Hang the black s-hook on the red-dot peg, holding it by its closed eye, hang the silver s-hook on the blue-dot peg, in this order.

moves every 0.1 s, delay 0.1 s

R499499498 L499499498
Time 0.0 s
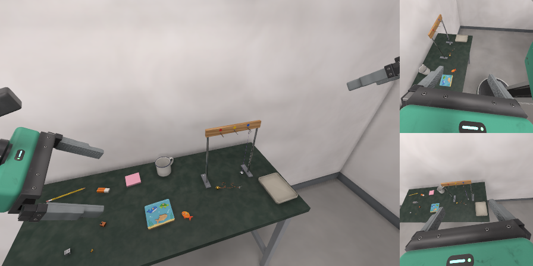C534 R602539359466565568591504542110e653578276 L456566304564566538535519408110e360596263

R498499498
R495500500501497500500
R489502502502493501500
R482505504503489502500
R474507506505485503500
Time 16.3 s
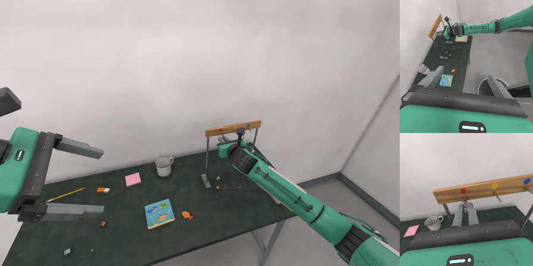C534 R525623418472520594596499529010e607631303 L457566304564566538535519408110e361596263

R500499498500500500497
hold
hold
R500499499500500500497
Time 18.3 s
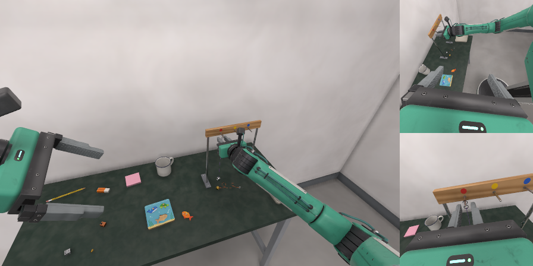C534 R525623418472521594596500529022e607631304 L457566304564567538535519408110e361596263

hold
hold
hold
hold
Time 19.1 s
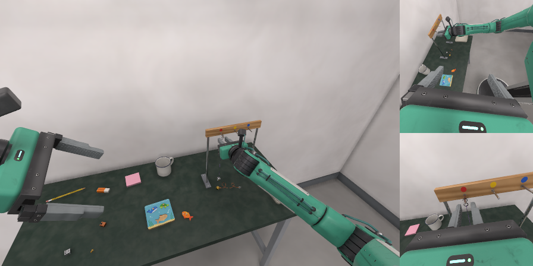C534 R526623415472521594596499529022e609631301 L457566304564566538535519408110e361596263

R513515477490503504500
R513519484486504506500
R512523490483505506500
R511522493483505506500
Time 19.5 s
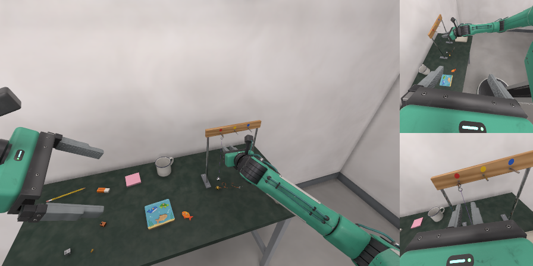C534 R531629406473531591596509526022e615631296 L457565304564566538535519408110e361596263

R511522493483506507500
R511522493483506507500
R511522494483507507500
R511521495484508507500
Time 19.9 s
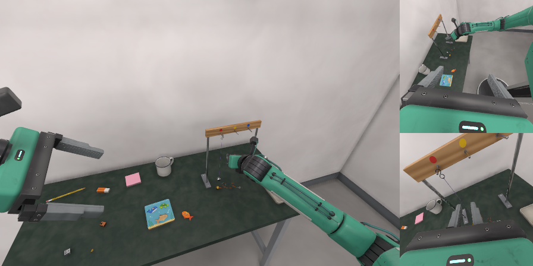C534 R536639403476551583596523514022e617629296 L457566304564567538535519408110e361596263

R510521496484509507500e493504503
R510520496484509506500e491505504
R509520496485510506500
R510519497485511506500
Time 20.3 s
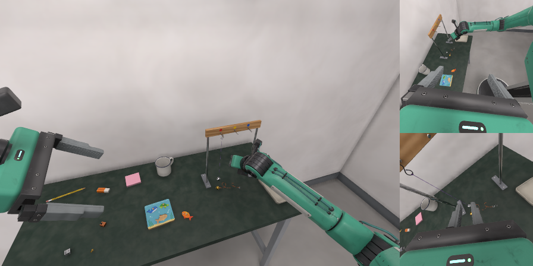C534 R540648402479567572594534496022e615630297 L456565304564567538535519408110e361596263

R510520497485511506500
R510519496486512505500
R509519495486513505500
R509518495486513504500
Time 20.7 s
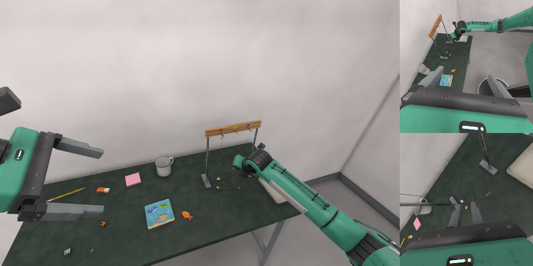C534 R544657401483579559588539473022e612632298 L457565304564567538535519408110e361596263

R510519495486513504500
R510519495487514504500
R510518495488514503500
R510518494488514503500
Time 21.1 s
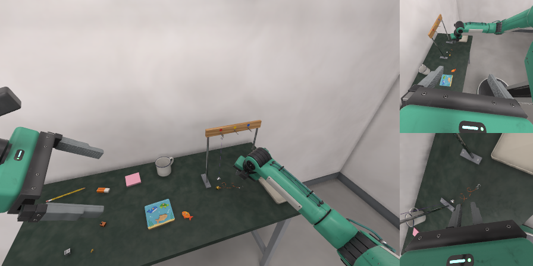C534 R548665400488589545578537449022e608634300 L457565304564567538535519408110e361596263

R511518494488515502500e485506504
R510518494488516502500
R510518494489516502500
R511519494490516501500
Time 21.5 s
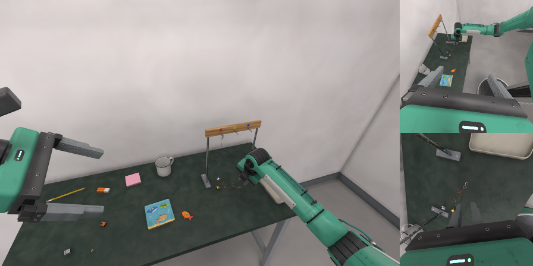C534 R552673398492595531563529428022e602636301 L457565304564567538535519408110e361596263

R511519494490516500500
R511518495490516500500
R509518498490517500500
R507518501491517500500
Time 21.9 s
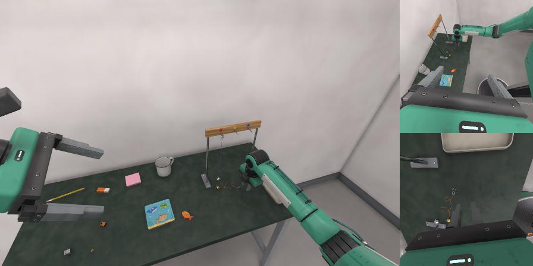C534 R557682396496598517544517412022e598638302 L457566304564567538535519408110e361596263

R504517508492516499500
R500516515493515499500
R495512523494512499500
R493508526496509499500
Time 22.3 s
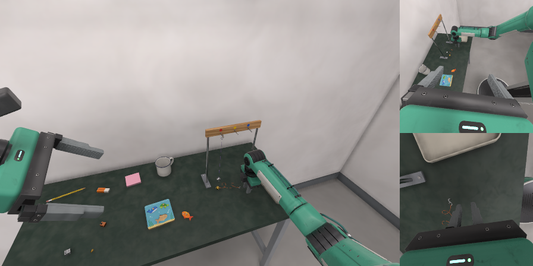C534 R559690400499600505522505403022e590637308 L457566304564567538535519408110e361596263

R492504524498507499500
R494503518499505499500
R497501509
R499499503500501500500
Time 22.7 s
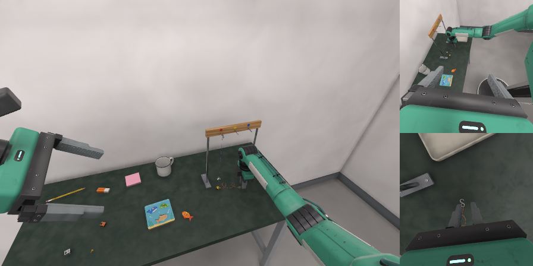C534 R556693410500600500511500401022e579631319 L457566303564567538535519408110e361596263

hold
hold
hold
R500506501501501500500
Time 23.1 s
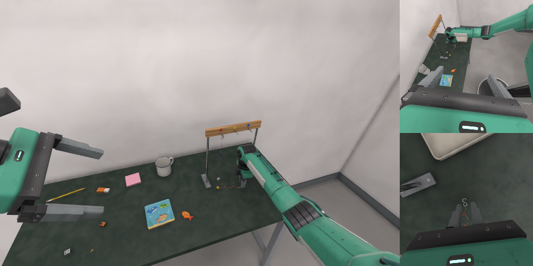C534 R556693411500600500510500400022e578630320 L457566303564566538535519408110e361596263

R500513503501502499500
R499514502
R499510501
R500508499
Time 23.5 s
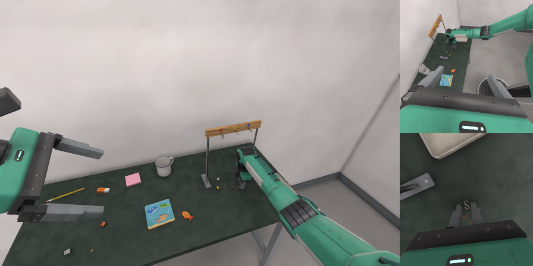C534 R555698412501600500508500400022e575629321 L457566304564567538535519408110e361596263

R501505498
hold
R500500499
hold
hold
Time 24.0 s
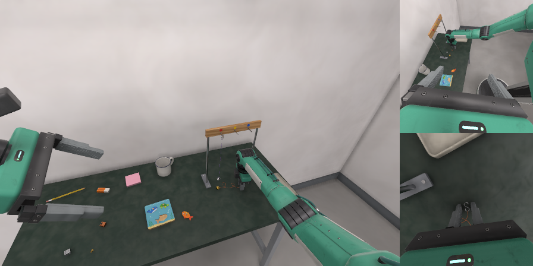C534 R556700412501600501508500400022e574629322 L457565303564566538535519408110e361596263

R500500499500500500485
hold
hold
hold
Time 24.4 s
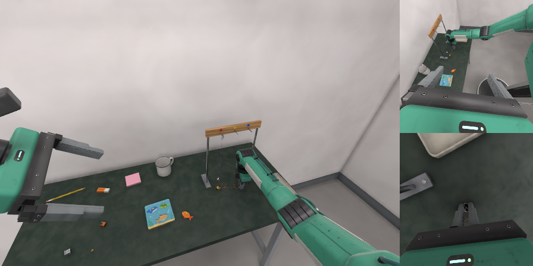C534 R556700413501600500508500400011e574629322 L457566304564566538535519408110e361596263

hold
hold
R500494498
R500488497
R501483494501499501500
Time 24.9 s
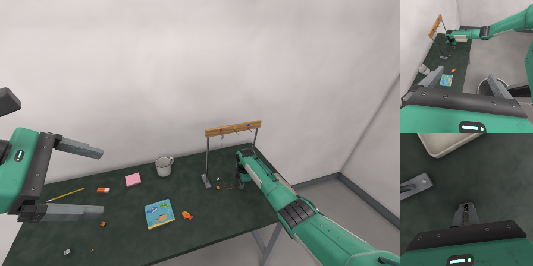C534 R555700412501600500508500400011e575629321 L457566304564566538535519408110e361596263

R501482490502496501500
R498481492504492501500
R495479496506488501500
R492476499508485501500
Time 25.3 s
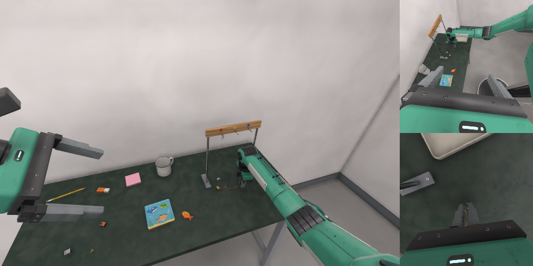C534 R556693410500600504514504401011e580632317 L457565303564566538535519408110e361596263

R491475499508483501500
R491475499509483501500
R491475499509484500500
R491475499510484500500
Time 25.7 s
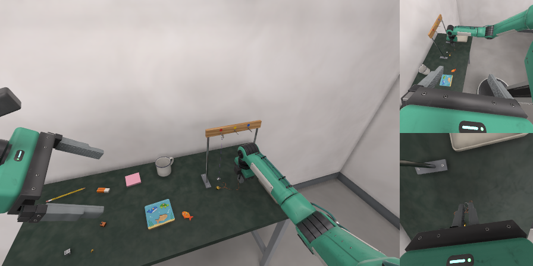C534 R552683410497599516536516408011e587634313 L457566304564566538535519408110e361596263

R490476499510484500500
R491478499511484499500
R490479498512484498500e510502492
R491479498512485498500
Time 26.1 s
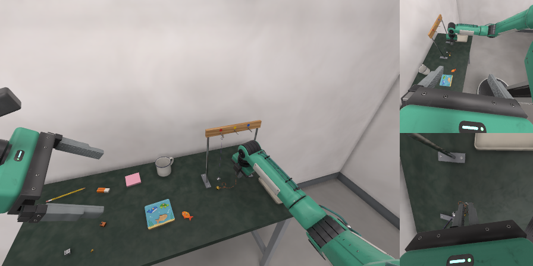C534 R548673409493595529556528422011e593634310 L457566304564566538535519408110e361596263

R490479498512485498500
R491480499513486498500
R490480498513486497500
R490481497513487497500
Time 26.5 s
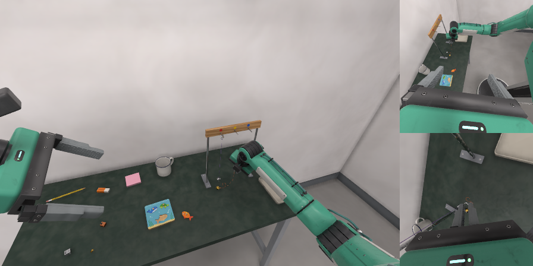C534 R544664409488589544572538442011e599634306 L457566304564566538535519408110e361596263

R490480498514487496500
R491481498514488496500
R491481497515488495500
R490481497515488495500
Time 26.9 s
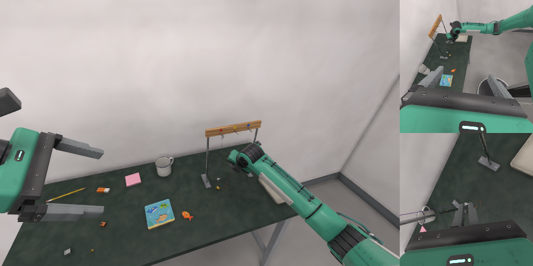C534 R540657408484580558584542465011e604633304 L457566304564566538535519408110e361596263

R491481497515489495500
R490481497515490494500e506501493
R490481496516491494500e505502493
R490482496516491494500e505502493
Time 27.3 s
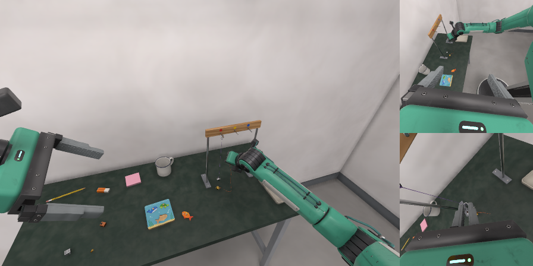C534 R536649407480567572591540488011e609632301 L457566304564567538535519408110e361596263

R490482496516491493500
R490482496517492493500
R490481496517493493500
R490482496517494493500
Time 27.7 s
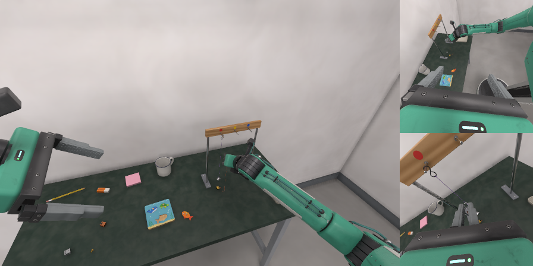C534 R532642406476551583595531508011e611632298 L457566304564567538535519408110e361596263

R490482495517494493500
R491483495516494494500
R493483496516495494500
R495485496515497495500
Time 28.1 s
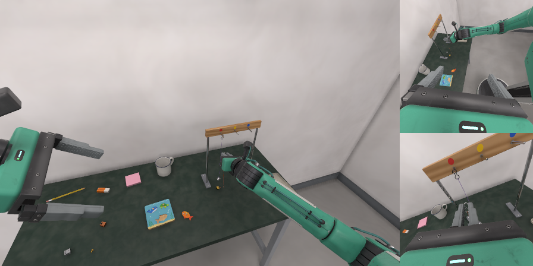C534 R528635404473532591596518522011e612634295 L457566304564566538535519408110e361596263

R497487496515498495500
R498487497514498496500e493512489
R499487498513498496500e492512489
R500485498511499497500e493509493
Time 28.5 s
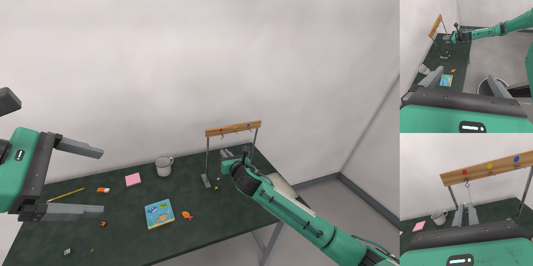C534 R526629403471515595596505528011e611637290 L457566304564567538535519408110e361596263

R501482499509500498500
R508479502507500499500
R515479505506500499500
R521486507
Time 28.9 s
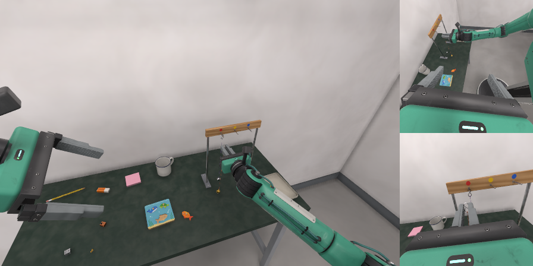C534 R527622404471503596596498529011e610639288 L456565304564566538535519408110e361596263

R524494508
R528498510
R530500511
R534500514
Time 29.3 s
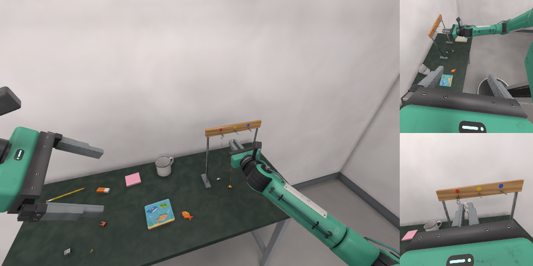C534 R537619407471500596596496529011e617634288 L457565304564566538535519408110e361596263

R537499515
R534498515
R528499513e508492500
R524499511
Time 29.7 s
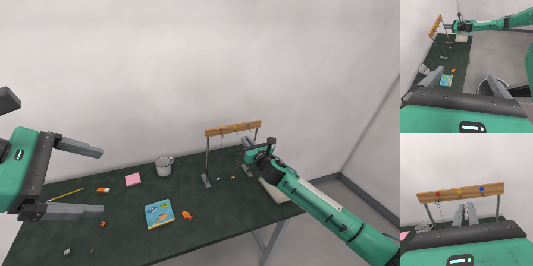C534 R551619414470501596595496530011e624628287 L457565304564567538535519408110e361596263

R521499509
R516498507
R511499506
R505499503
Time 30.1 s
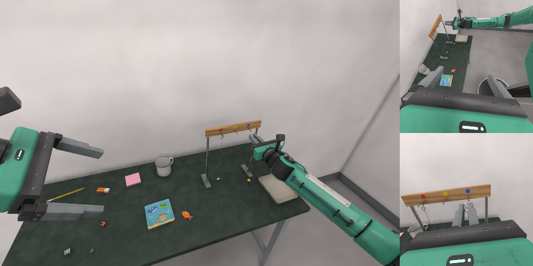C534 R560619419471501596596496529011e627625287 L457565304564567538535519408110e361596263

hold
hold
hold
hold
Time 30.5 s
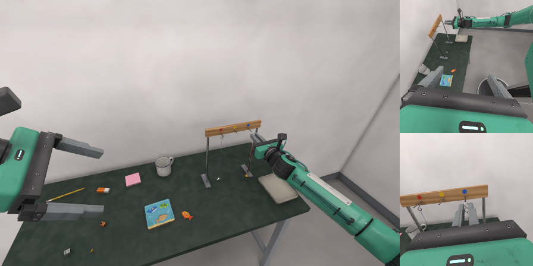C534 R561619420471501596596496529011e627625288 L456565304564567538535519408110e360596263

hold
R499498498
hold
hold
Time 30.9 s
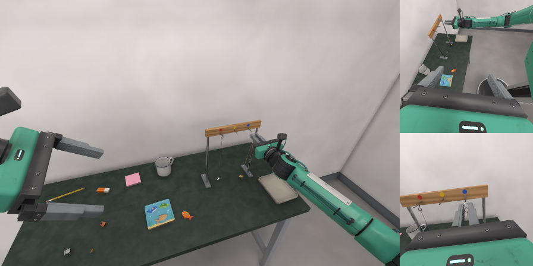C534 R561619420471500596596496529011e627625288 L457565304564567538535519408110e360596263

hold
hold
hold
hold
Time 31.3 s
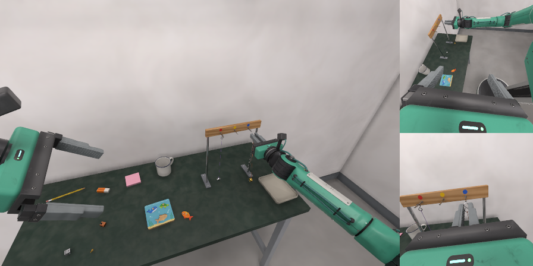C534 R561619420471501596596496529011e627625288 L457565304564567538535519408110e360596263

hold
hold
hold
hold
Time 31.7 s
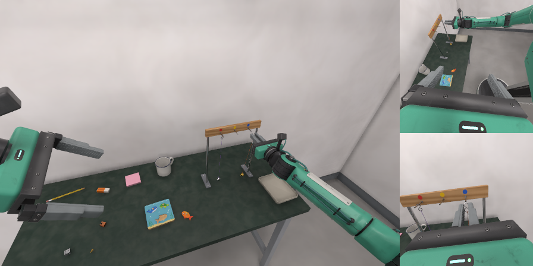C534 R561619420471501596596496529011e627625288 L457565304564567538535519408110e360596263

hold
hold
hold
hold
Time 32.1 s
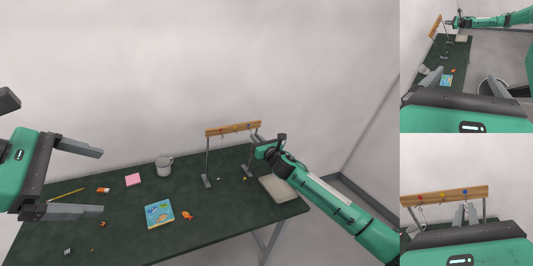C534 R561619420471501596596496529011e627625288 L457565304564567538535519408110e360596263

hold
hold
hold
hold
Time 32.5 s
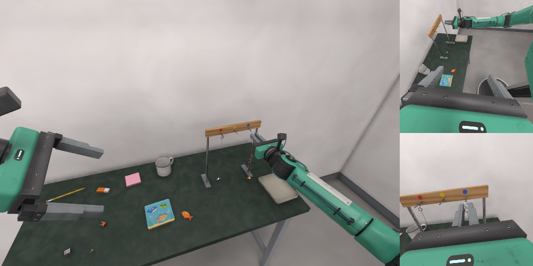C534 R561619420471501596596496529011e627625288 L457565304564567538535519408110e360596263

hold
hold
hold
hold
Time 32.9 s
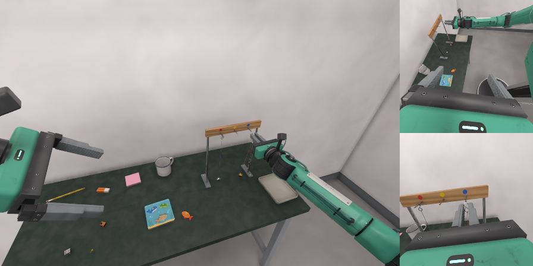C534 R561619420471501596596496529011e627625288 L457565304564567538535519408110e360596263

hold
hold
hold
hold
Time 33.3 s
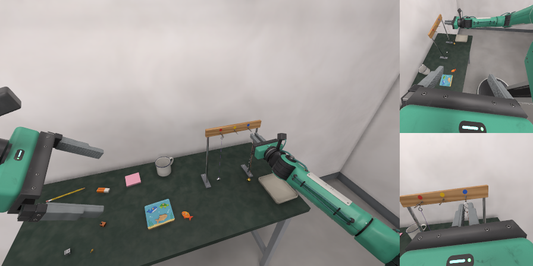C534 R561619420471501596596496529011e627625288 L457565304564567538535519408110e360596263

hold
hold
hold
hold
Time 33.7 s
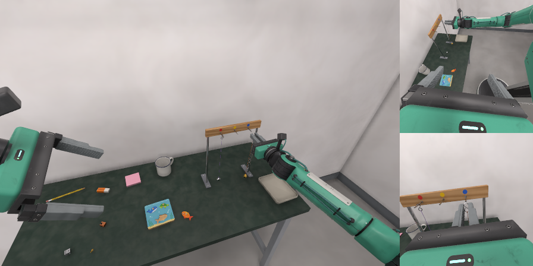C534 R561619420471501596596496529011e627625288 L457565304564567538535519408110e360596263

hold
hold
hold
hold
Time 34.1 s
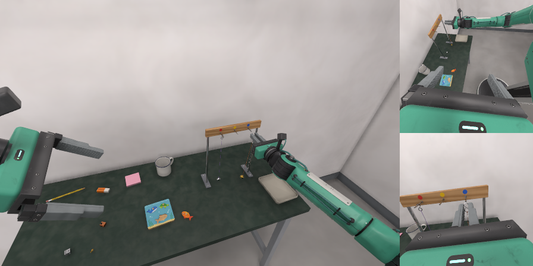C534 R561619420471501596596496529011e627625288 L457565304564567538535519408110e360596263

hold
hold
hold
hold
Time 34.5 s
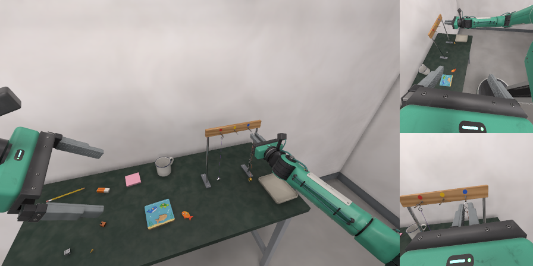C534 R561619420471501596596496529011e627625288 L457565304564567538535519408110e360596263

hold
hold
hold
hold
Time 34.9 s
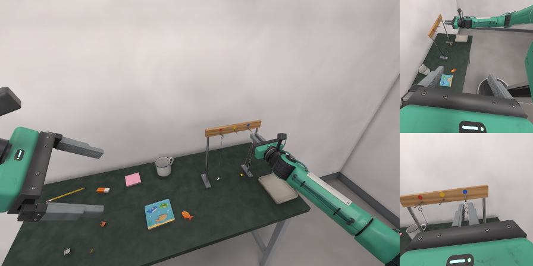C534 R561619420471501596596496529011e627625288 L457565304564567538535519408110e360596263

hold
hold
hold
R499498501
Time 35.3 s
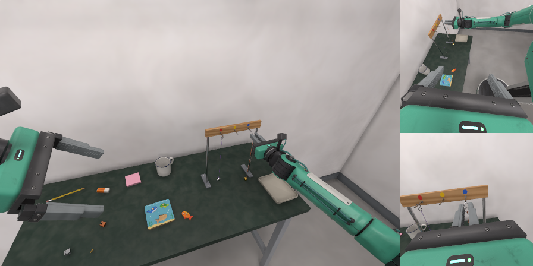C534 R561619420471501596596496529011e627625288 L457565304564567538535519408110e360596263

R498497504
R497497505
R497497505
R498499504
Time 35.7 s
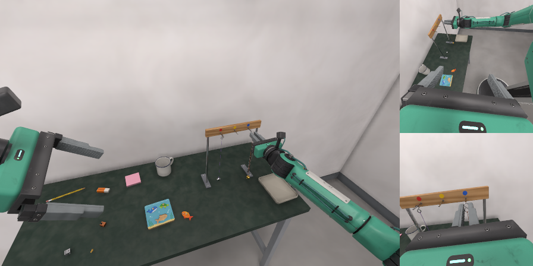C534 R561618421471500596596496529011e626625289 L456565304564567538535519408110e360596263

R498499504
R498498504
R498498504
R498499504
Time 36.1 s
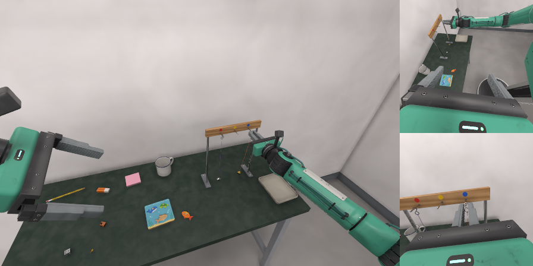C534 R560618424471500596596496529011e625624291 L457565304564567538535519408110e360596263

R497499504
R497499504
R498499504
R499498503
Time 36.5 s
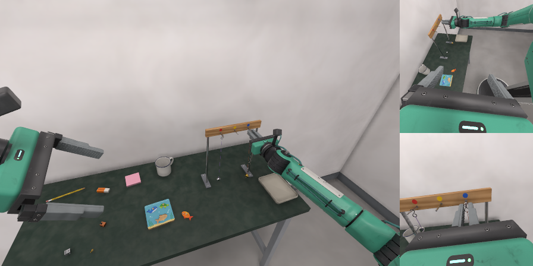C534 R559618426471501596596496529011e623625293 L457565304564567538535519408110e360596263

R499499502
hold
hold
hold
